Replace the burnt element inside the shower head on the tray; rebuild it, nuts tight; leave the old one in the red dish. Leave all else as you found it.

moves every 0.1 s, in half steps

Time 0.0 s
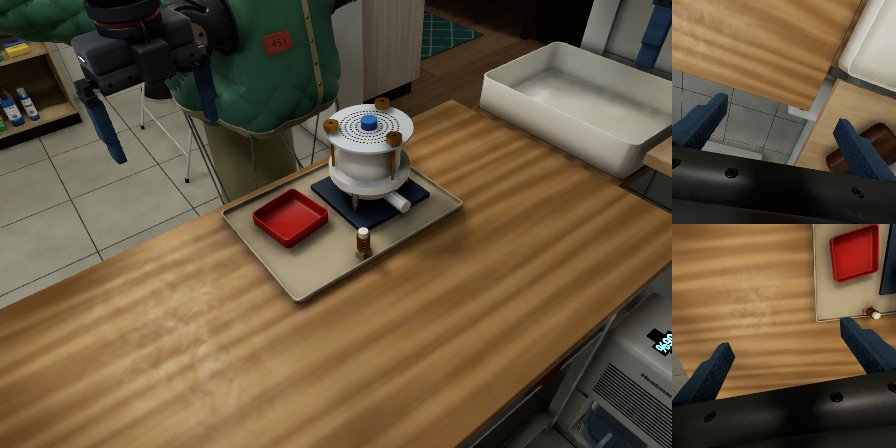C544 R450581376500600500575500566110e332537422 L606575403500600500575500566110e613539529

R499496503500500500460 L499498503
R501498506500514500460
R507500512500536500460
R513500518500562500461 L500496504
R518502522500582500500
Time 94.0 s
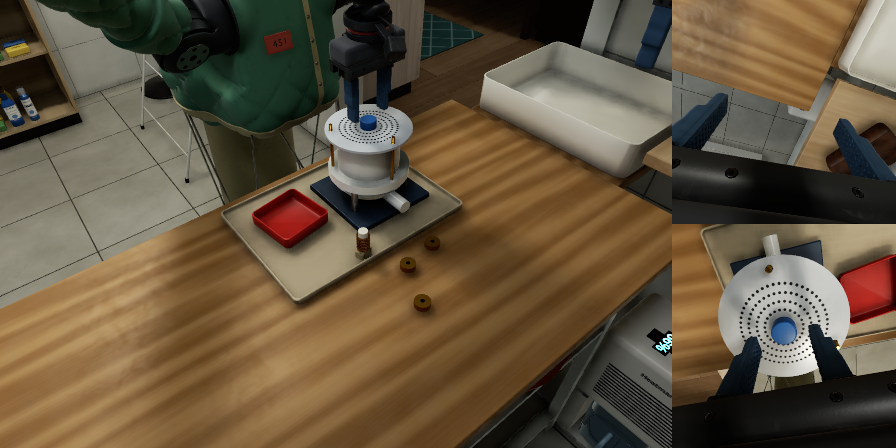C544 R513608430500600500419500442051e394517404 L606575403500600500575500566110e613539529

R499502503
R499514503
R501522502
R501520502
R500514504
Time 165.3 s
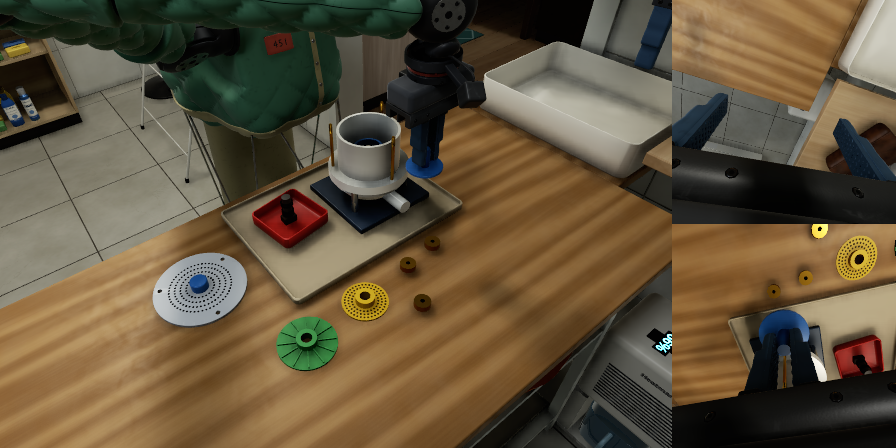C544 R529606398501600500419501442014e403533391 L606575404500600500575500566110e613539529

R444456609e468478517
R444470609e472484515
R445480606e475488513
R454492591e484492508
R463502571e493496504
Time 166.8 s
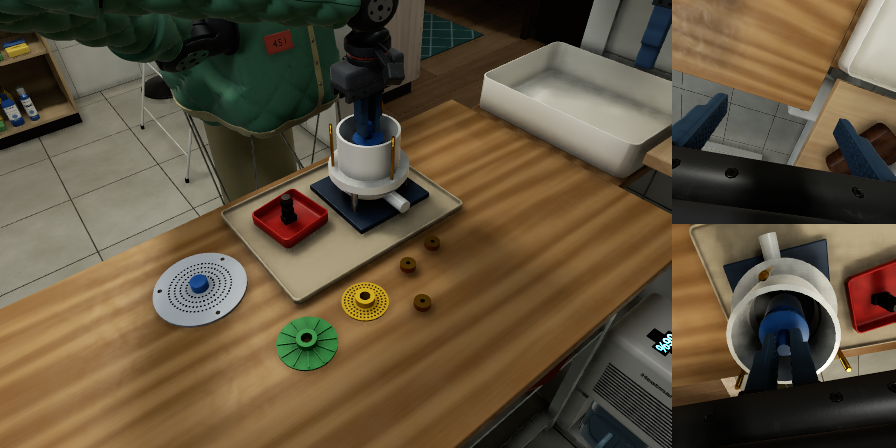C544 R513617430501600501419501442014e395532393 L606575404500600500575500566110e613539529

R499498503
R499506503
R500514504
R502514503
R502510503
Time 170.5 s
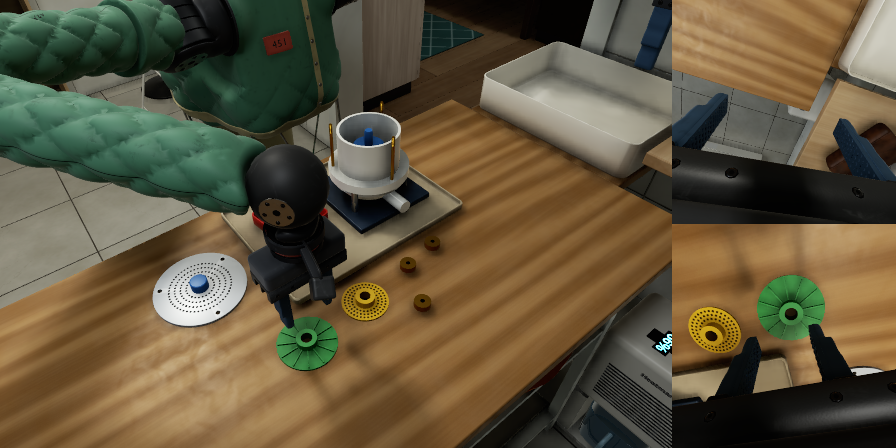C544 R487639352500600501419501442051e367559389 L606575403500600500575500566110e613539529

R493560481e525508487
R497536495e523500491
R501512502
hold
hold
R499496503
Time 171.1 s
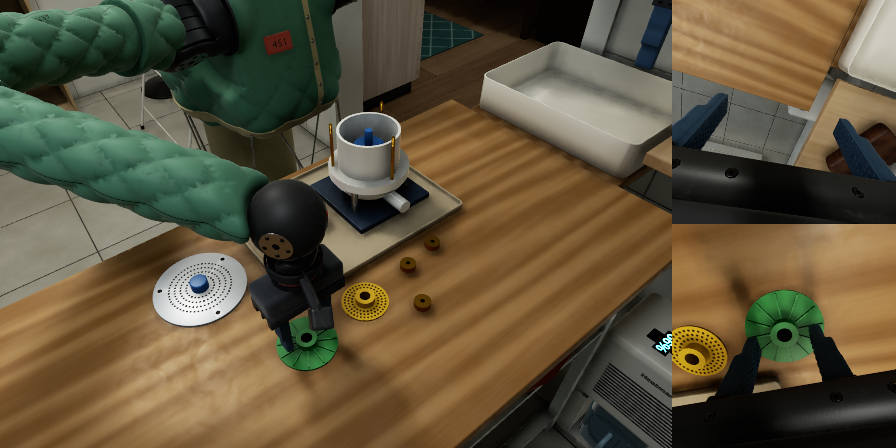C544 R486647350500600501419501442051e369559388 L606575404500600500575500566110e613539530

R499502503
R499510503
R501514502
R501514502
R499508503
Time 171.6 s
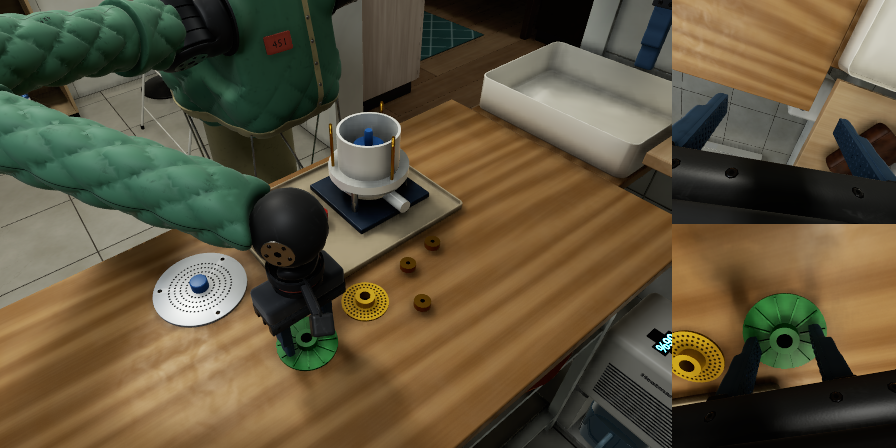C544 R486650350500600501419501442051e370560388 L606575403500600500575500566110e613539529

R500502504
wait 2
R499496503
hold
R499496503500500500470
hold
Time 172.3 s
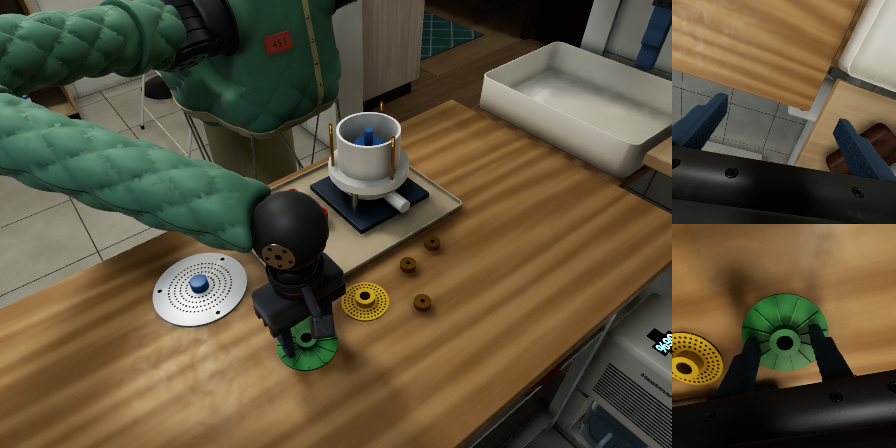C544 R486651350500600501419501442047e370560388 L606575404500600500575500566110e613539529

hold
hold
hold
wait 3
R499480503
R499462503
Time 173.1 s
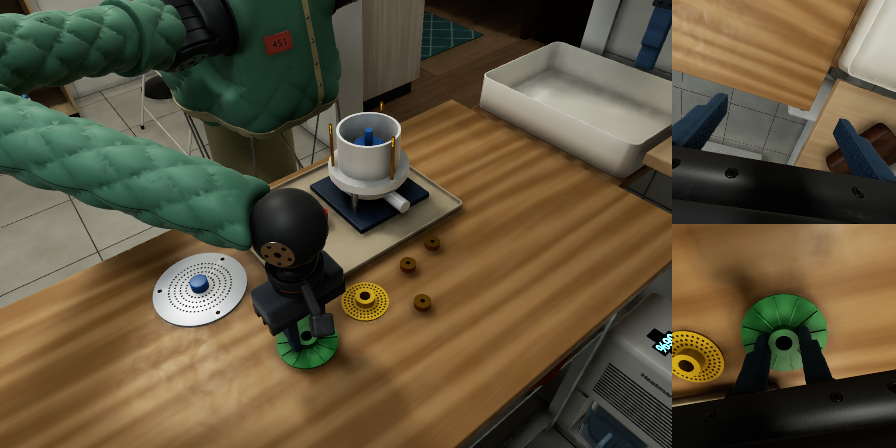C544 R486649350501600501419501442029e369560388 L606575403500600500575500566110e613539529

R500438504
R503420510e508480505
R510408529e509476506
R517404551e510470508
R525410576e514464508
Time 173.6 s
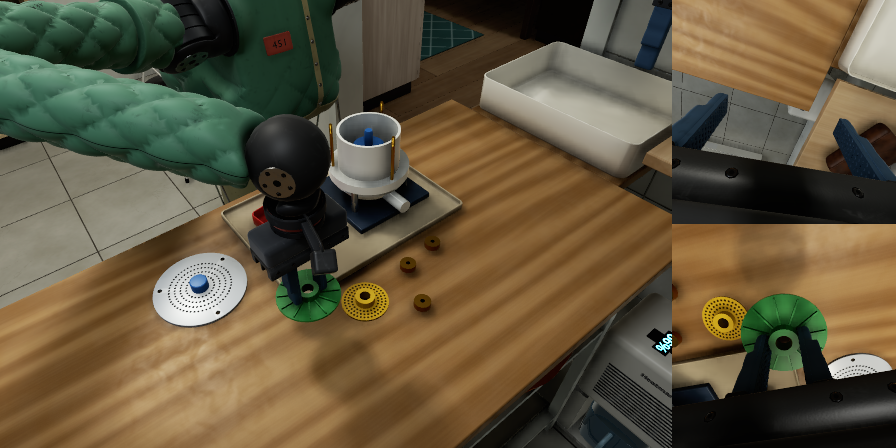C544 R489628357501600500419501442029e367553391 L606575404500600500575500566110e613539530

R530418592e521460508
R532430600e526460508
R533438604e530460507
R536442609e535456507
R536446609e539456507
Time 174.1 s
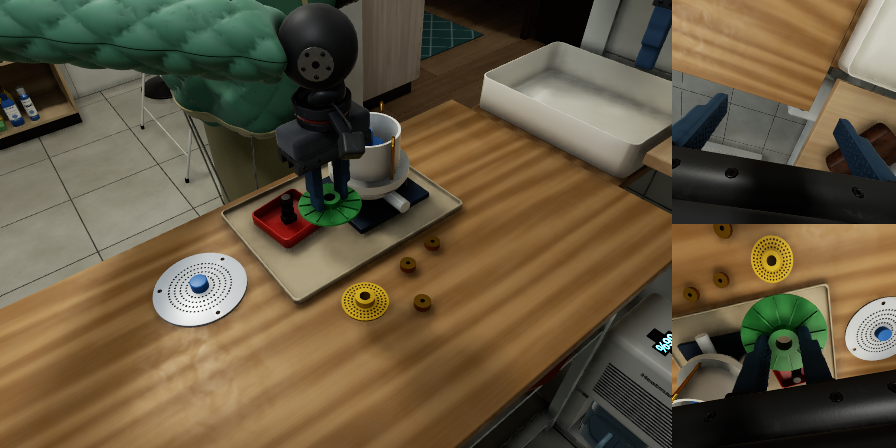C544 R497611384500600500419501442029e371542395 L606575403500600500575500566110e613539529

R536452614e544456506
R536458614e547456509
R538460617e555454509
R539466614e559454509
R539474614e562454509
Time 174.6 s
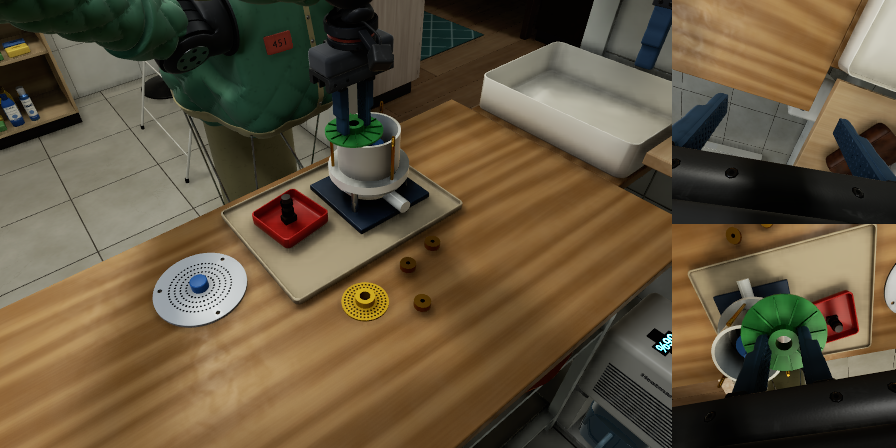C544 R507602413500600500419500442029e381529399 L606575404500600500575500566110e613539529

R535484608e565458510
R528498588e558470507
R519510563e547484500
R511530533e537502492
R505544516e530512484
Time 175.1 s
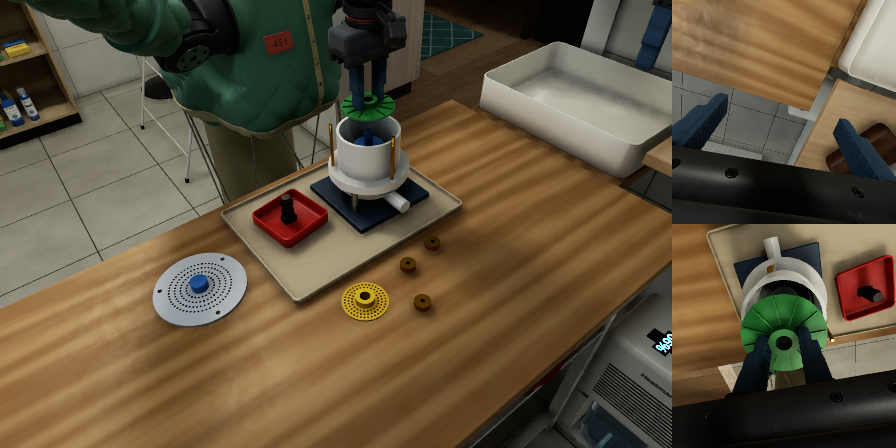C544 R513605430500600501419501442029e392521401 L606575404500600500575500566110e613539529

R500548504e526518482
R501540502e523516484
R499524503e519512489
Re514508492
hold
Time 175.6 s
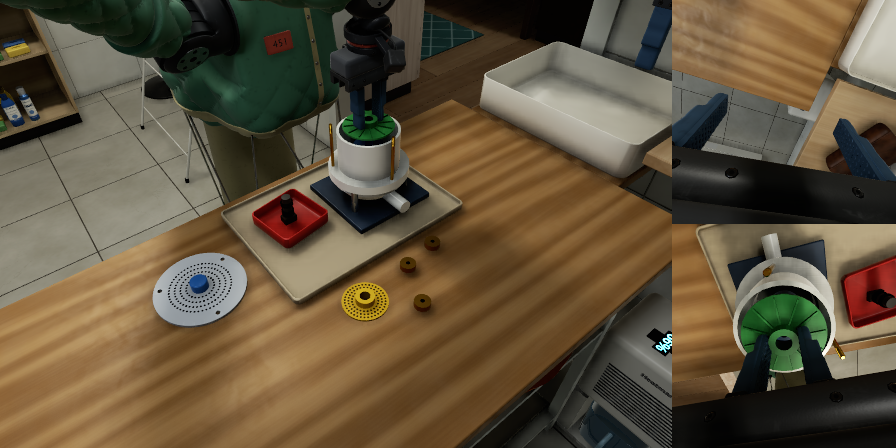C544 R513613430500600501419501442029e395523399 L606575404500600500575500566110e613539529

hold
R501512502
R501528502
R499536503
R499532503e521518485
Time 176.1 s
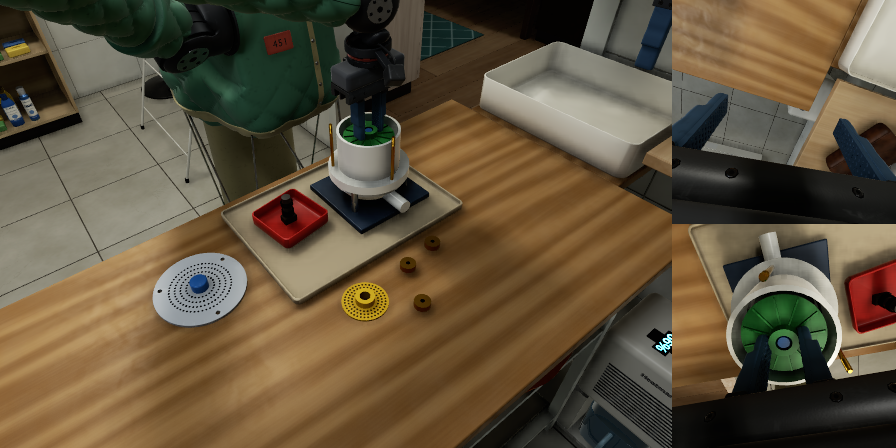C544 R513619430500600501419501442029e396524398 L607575403500600500575500566110e613539529

R499524503e520518486
R499516503e516514488
R499508503
hold
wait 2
R500500504500500500521
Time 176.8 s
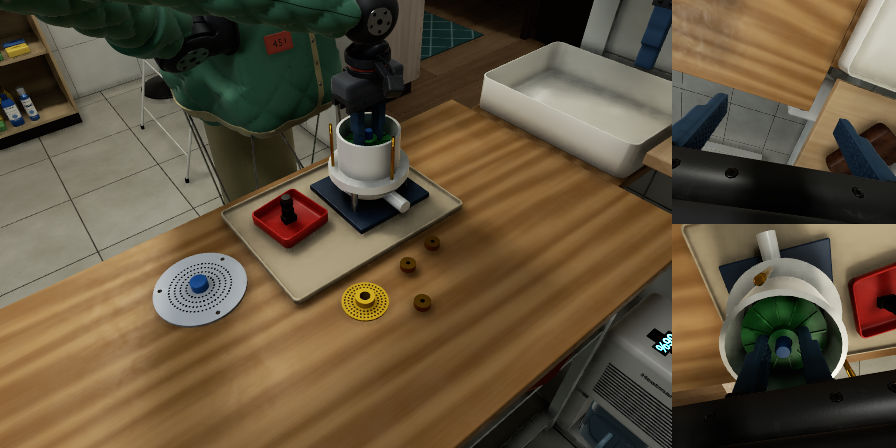C544 R513622430500600501419501442029e397526397 L606575404500600500575500566110e613539529

hold
hold
hold
R501484502
R499464503
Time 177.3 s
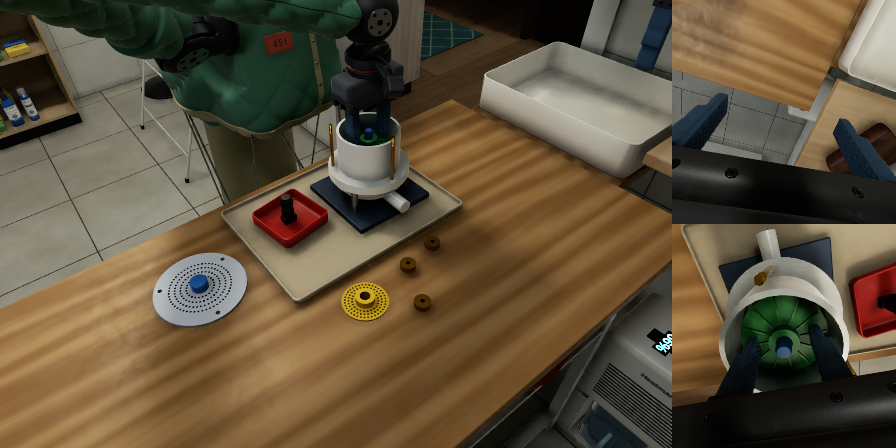C544 R513622430500600501419501442050e397526397 L606575403500600500575500566110e613539529

R499440503
R500420500e488486512
R499416491e486492508
R499428475e486500504
R496450451e486512497
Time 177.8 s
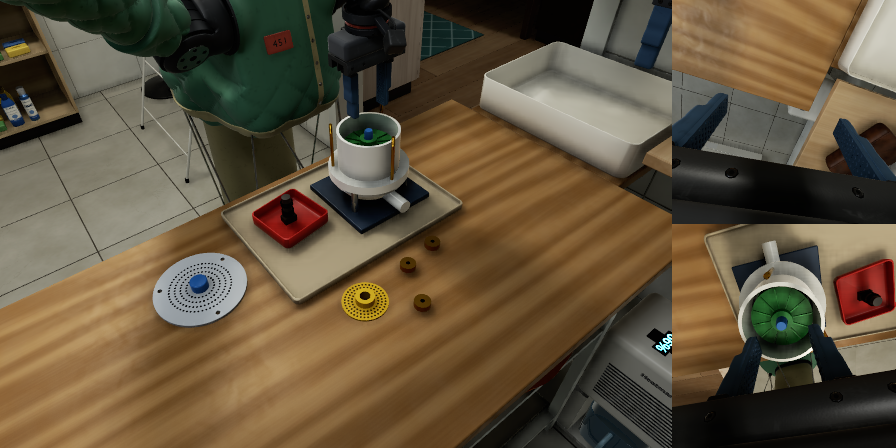C544 R512604427501600501419501442050e391522401 L606575404500600500575500566110e613539529

R495474421e485524486
R491498400e485536479
R491520389e491542473
R491540389e497546472
R491552393e503546470
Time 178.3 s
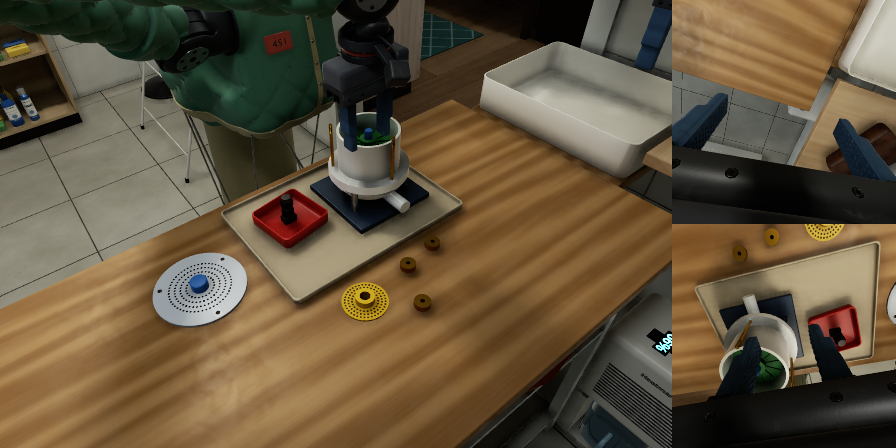C544 R511605401501600502419501442050e385531396 L606575403500600500575500566110e613539529

R491562396e507548470
R490570403e512548469
R492584409e516550469
R494590420e522548470
R495596433e526548470
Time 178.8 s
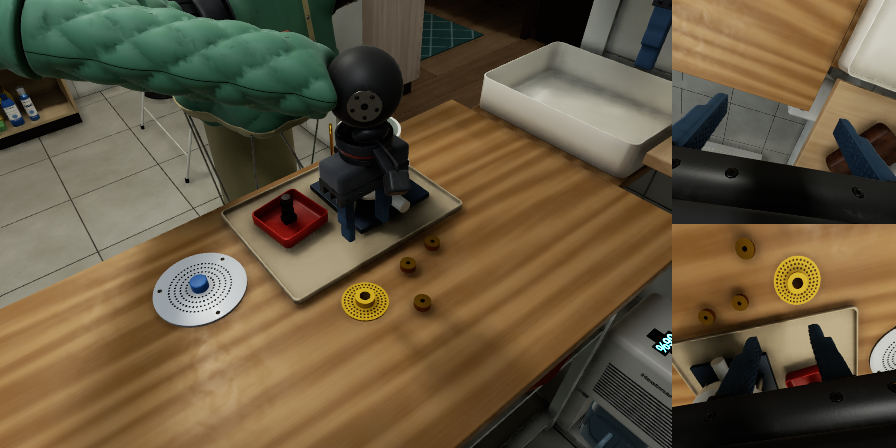C544 R508626376500600501419501442050e385543390 L606575403500600500575500566110e613539529

R496598451e527546472
R498586469e528538476
R498566485e526530482
R501536497e521518488
Re518510491
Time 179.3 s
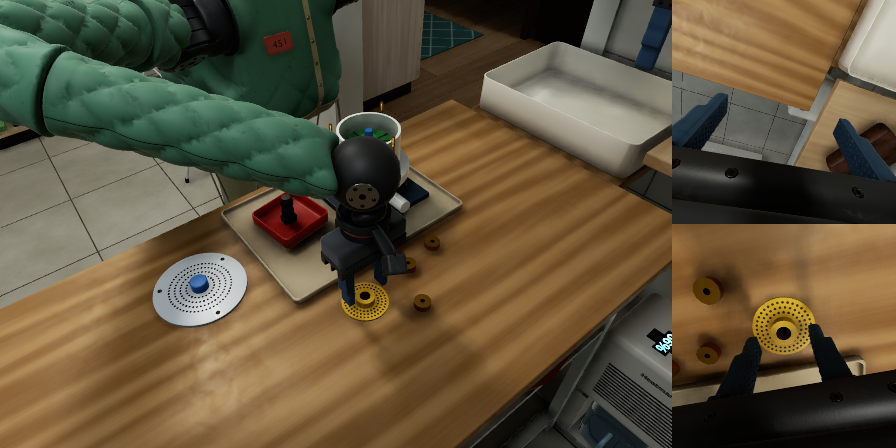C544 R508646367500600501419501442050e388551386 L606575403500600500575500566110e613539529

R500500504
hold
hold
R501506502
R499516503
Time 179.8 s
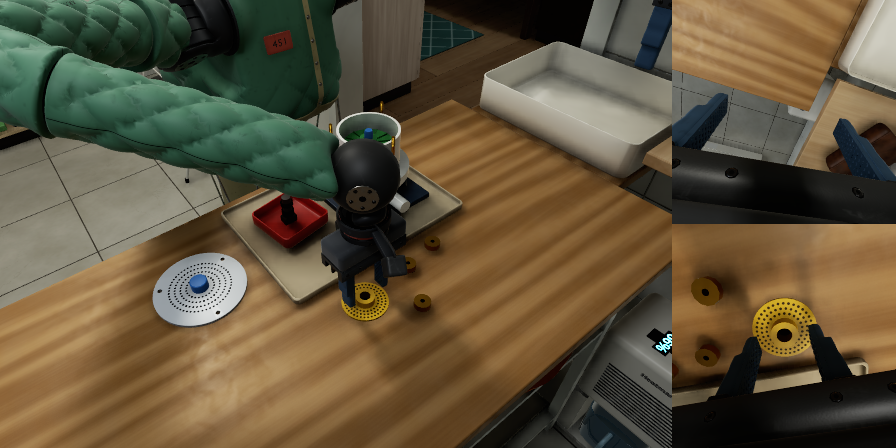C544 R508647367501600501419501442050e388551385 L606575404500600500575500566110e613539529

R499518503
R499514503
R500506504
hold
hold
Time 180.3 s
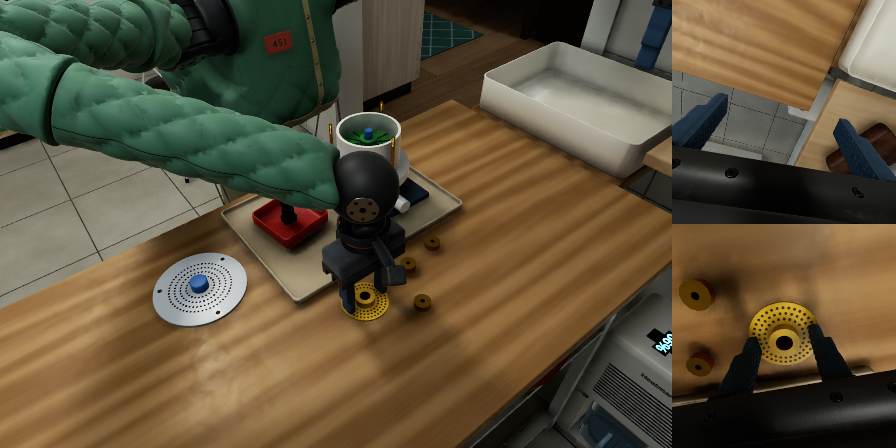C544 R508651368500600501419501442050e389552385 L606575404500600500575500566110e613539529

hold
hold
R501496502500500500470
hold
hold
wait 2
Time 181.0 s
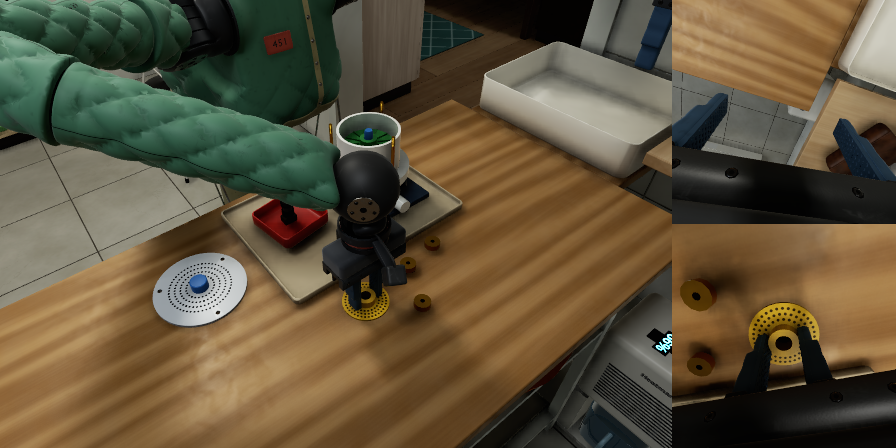C544 R508651368501600501419501442029e389552385 L606575404500600500575500566110e613539529

hold
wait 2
R499480503
R499458503e505496501
R499428505e500486507
R500404512e499476510
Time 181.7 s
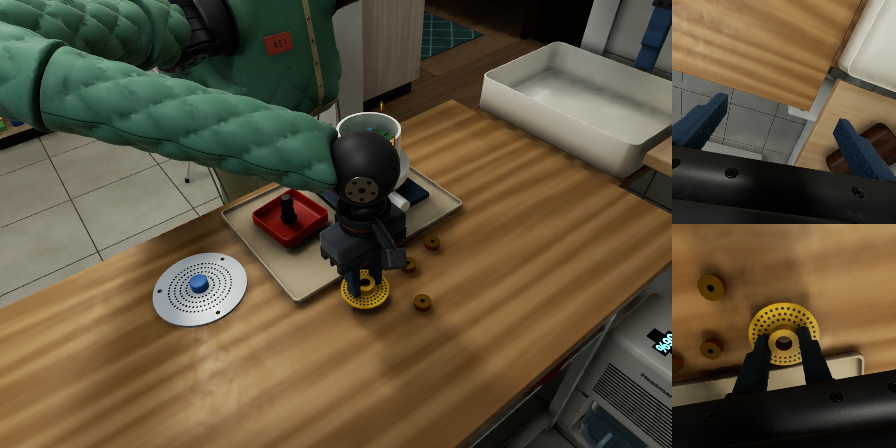C544 R508641368501600501419501442029e387550386 L606575403500600500575500566110e613539529

R502384531e498464515
R504382553e500458519
R506394576e505458520
R508404591e510458520
R509418604e513460518
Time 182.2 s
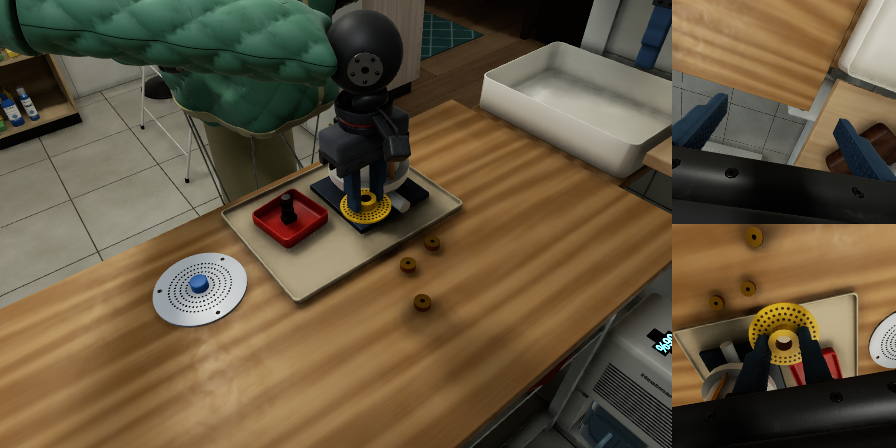C544 R509614385501600500419501442029e384538393 L607575404500600500575500566110e613539529

R509430611e518460517
R510438620500500500500e523458519
R510448625e527458518
R510462625e534460517
R511474622e538462517
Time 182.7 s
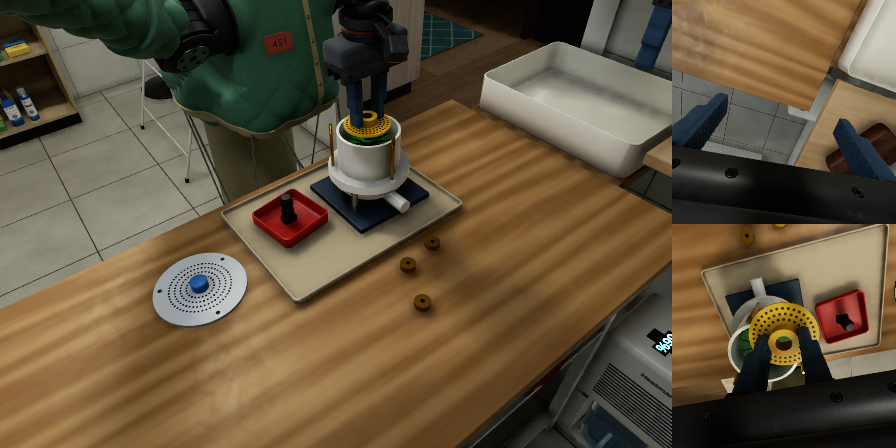C544 R511601416501600500419500442029e387526399 L606575404500600500575500566110e613539529

R509492604e539472511
R507510577e539484502
R503532547e534500491
R501548521e530512484
R500552507e526520482
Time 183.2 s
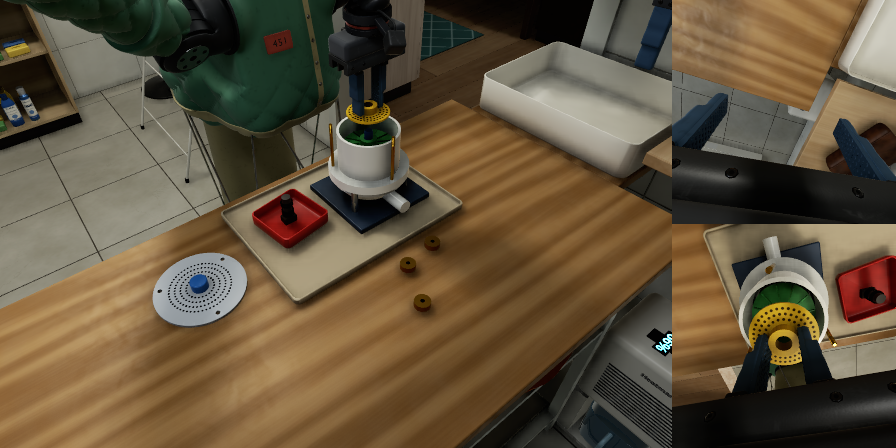C544 R512608430500600501419501442029e393522400 L606575403500600500575500566110e613539529

R502544503e523518484
R500526504
hold
R499496503
hold
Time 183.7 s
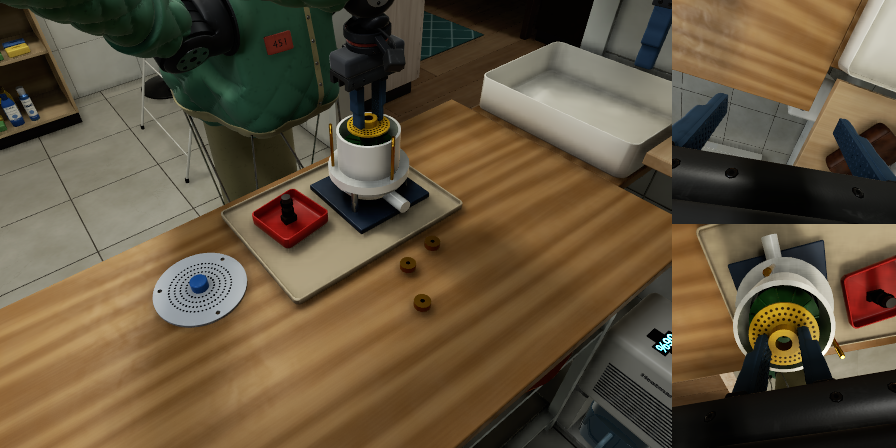C544 R513613430501600501419501442029e394523399 L606575404500600500575500566110e613539529

R501500502
R501512502
R499526503
R499528503
R500520504
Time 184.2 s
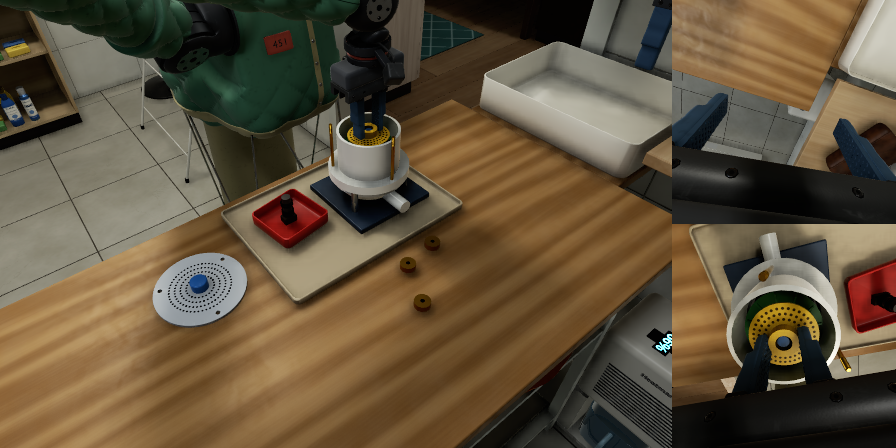C544 R513618430501600501419501442029e396524398 L607575403500600500575500566110e613539529

R500508504
hold
R499500503
hold
R499500503500500500521
hold
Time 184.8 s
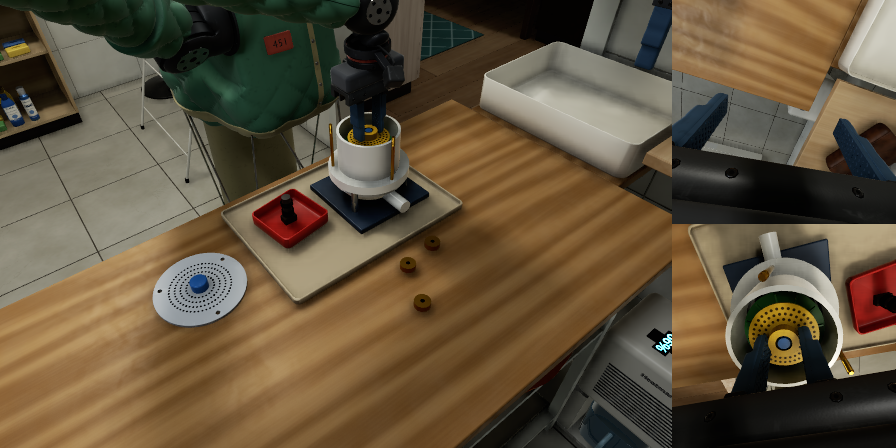C544 R513619430501600501419501442042e396525398 L606575404500600500575500566110e613539529

hold
hold
R499492503
R499476503e507504496
R499454503e498498501
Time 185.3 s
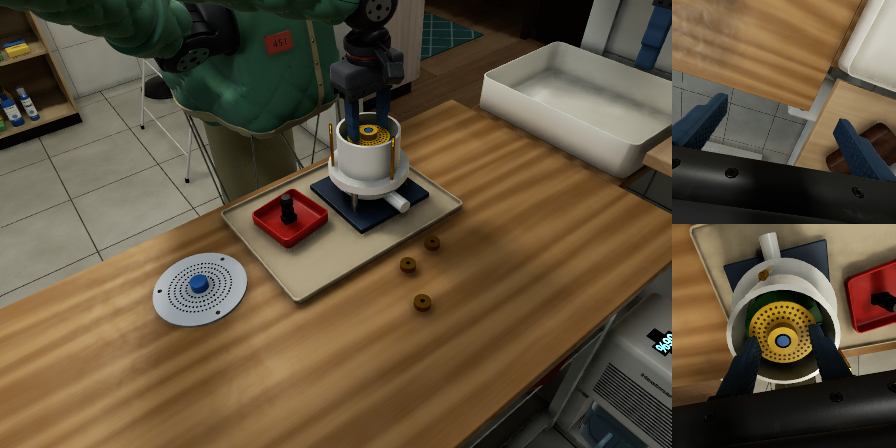C544 R512616430501600501419501442050e396525398 L606575404500600500575500566110e613539529

R499434503e494490509
R495424499e487488513
R481434488e474500507
R464454475e458516500
R441482456e437538492
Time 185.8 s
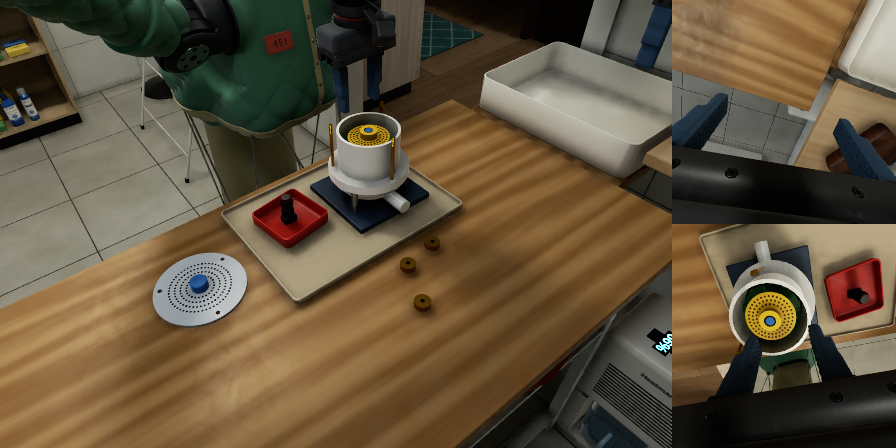C544 R507602426501600501419501442050e386523401 L606575404500600500575500566110e613539529

R420502441e417556490
R408520432e408570490
R405534431e408580490
R406542433e410588494
R409548434e412594497
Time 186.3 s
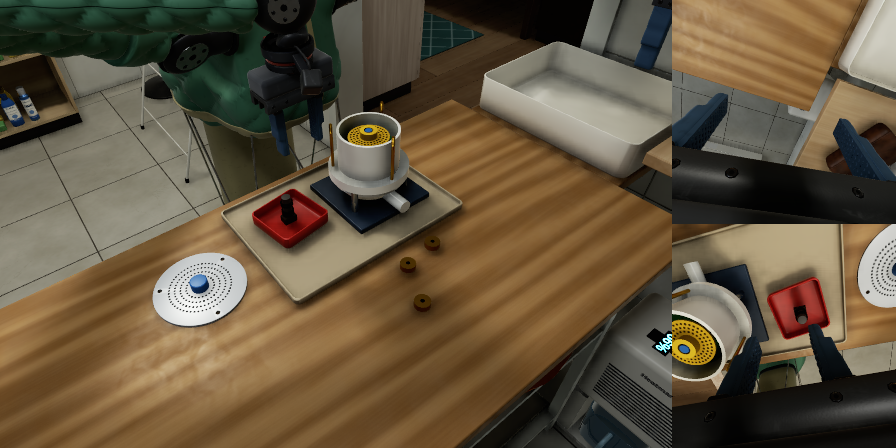C544 R483609408501600501419502442050e359542400 L606575403500600500575500566110e613539529

R410554435e417596501
R409558434e420600506
R412558436e425602510
R412564436e428606516
R413566438e435604520
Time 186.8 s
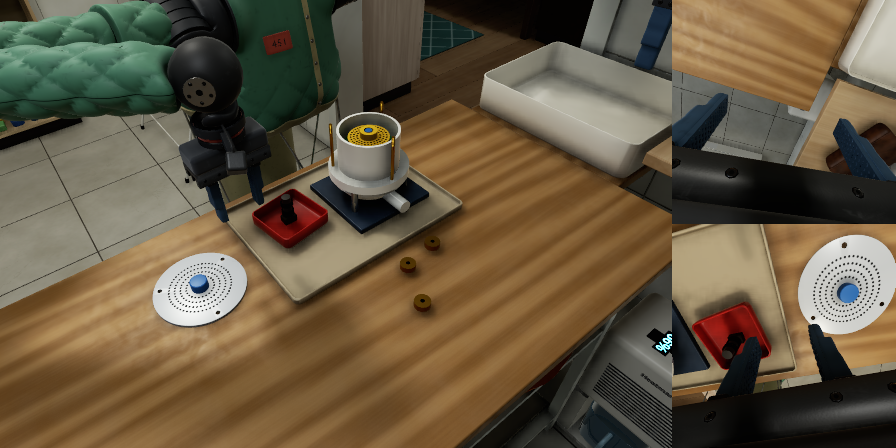C544 R460626390501600501419502442050e336570403 L606575403500600500575500566110e613539529

R417568440e442604523
R426568447
R436568452
R454556467
R474542483
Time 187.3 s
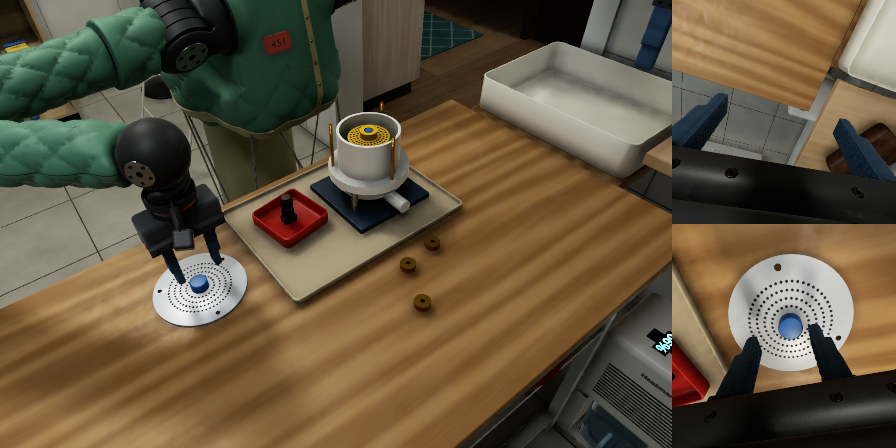C544 R444643378501600501419502442050e322596411 L606575403500600500575500566110e613540529

R490520495
hold
hold
hold
hold
hold
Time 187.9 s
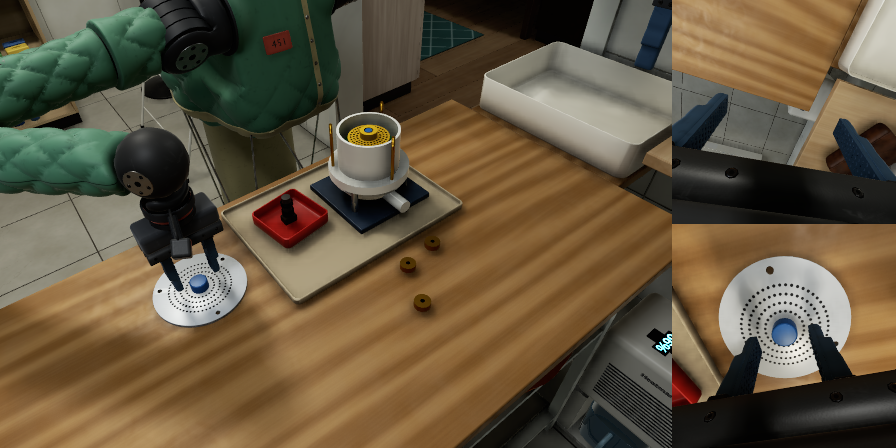C544 R443645377501600501419501442050e321598412 L606575403500600500575500566110e613540529

R499508503
R499520503
R499522503
R499516503
hold
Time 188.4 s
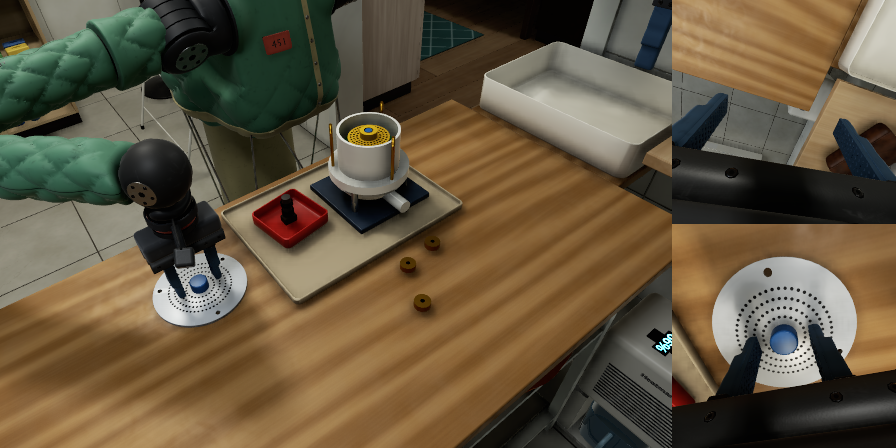C544 R443650377501600501419501442050e321599412 L606575403500600500575500566110e613540529

R499500503
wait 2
R499498503500500500467
hold
R499496503
hold
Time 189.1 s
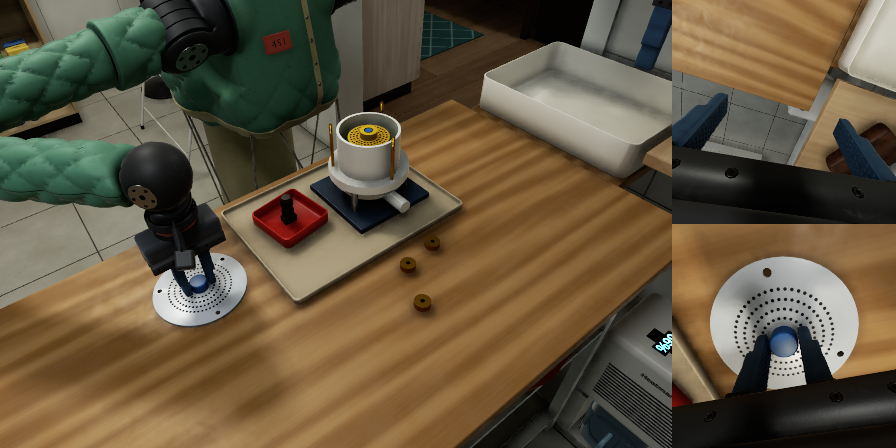C544 R443650377501600501419501442027e321599412 L606575403500600500575500566110e613540529

hold
hold
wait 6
R500478504
R500456504
R504426507
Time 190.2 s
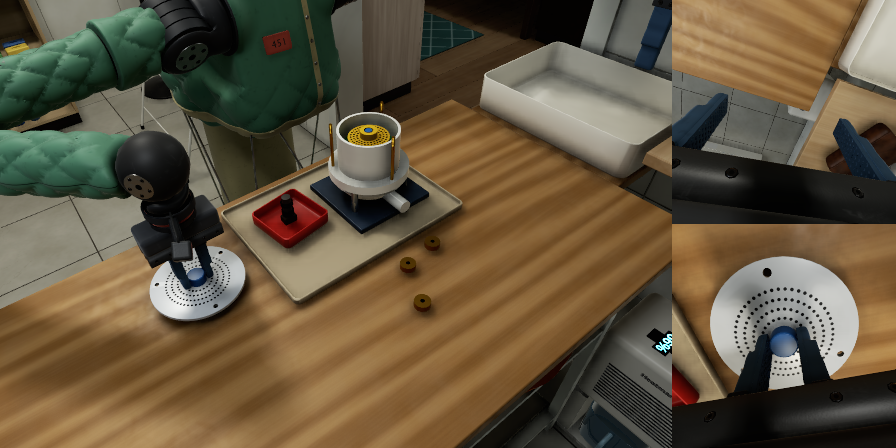C544 R443645377501600501419501442027e321598412 L606575403500600500575500566110e613540529

R512404512
R532392525
R550392540e543402471
R567400553e560386468
R579414562e567384469
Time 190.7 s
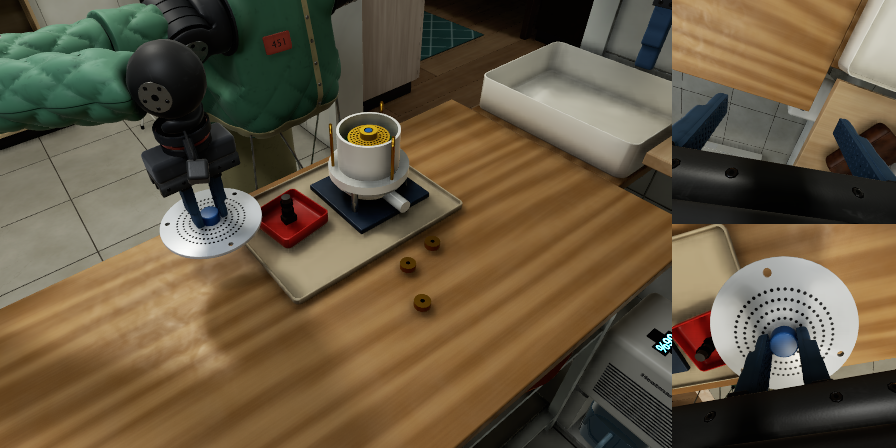C544 R455619386501600501419501442027e329580407 L607575404500600500575500566110e613540529

R589426570500500500500e580376470
R590442572e586382476
R595450576e594384478
R598458577e603394480
R599466578e609400483
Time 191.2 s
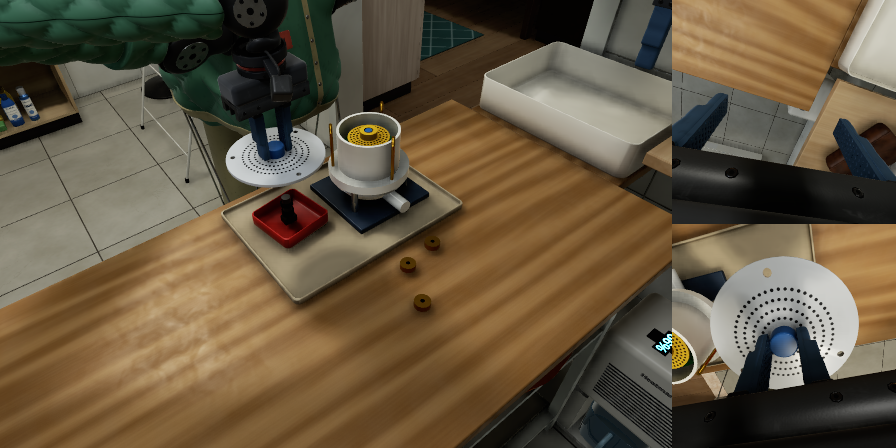C544 R477606403500600500419500442027e350549402 L606575404500600500575500566110e613539529

R602474581e618406487
R601482579e623416491
R600488577e627426493
R597498575e625438495
R585508568e616454495
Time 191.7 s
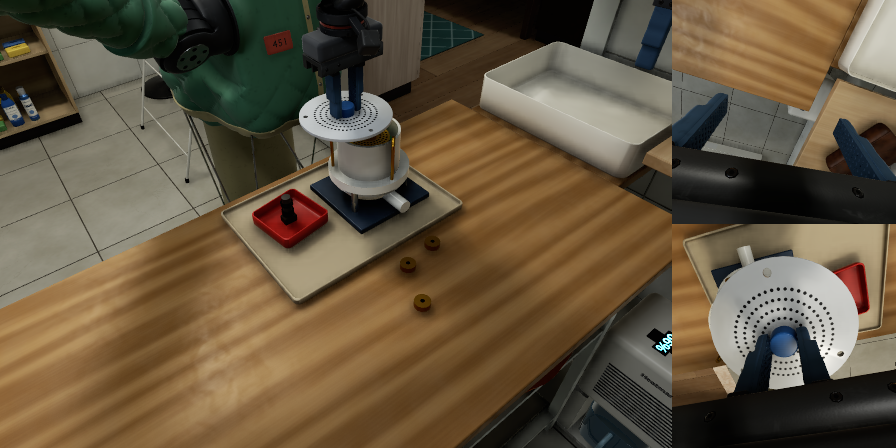C544 R506603425500600500419500442027e381526401 L607575404500600500575500566110e613539529

R562520549e589474493
R537524531e562492491
R514516512
hold
R499496503
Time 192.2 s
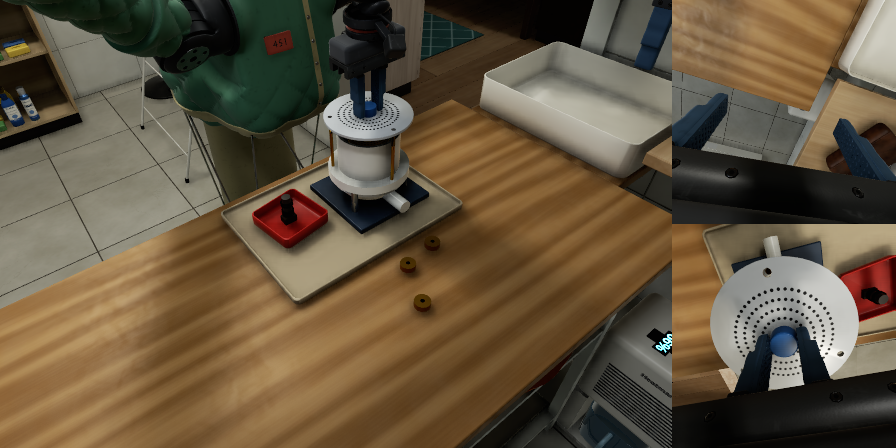C544 R513607430501600501419501442027e393522401 L606575403500600500575500566110e613539529

hold
hold
hold
R501498502
hold
